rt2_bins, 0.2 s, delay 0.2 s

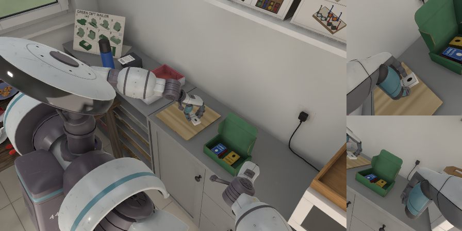R 561 -190 957, 27 18 -95, 94 15 30, 0, tips 30 54 100, 26 60 154, 9 54 93. L 708 262 894, 4 2 -100, -97 25 -3, 34, tips 22 -30 153, 30 -85 154, 5 -85 154. Base. Camera -76 -515 1958, 46 56 -69, 77 -64 -1

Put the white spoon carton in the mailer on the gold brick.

0 128 128 128 128 128 128 255 128 128 128 128 128 128 128 128 128 119 118 132 133 126 101 213 128 128 128 128 128 128 128 128 128 128 128 128
